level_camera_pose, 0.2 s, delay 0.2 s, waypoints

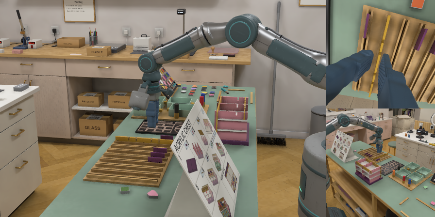R -47 563 1583, 1 100 0, -26 0 -97, 15. Base. Camera 1522, 0 30 95, 100 1 0
R488641646501600500474500403015 B500500500

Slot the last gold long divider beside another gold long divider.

R485649645500600500479500402015
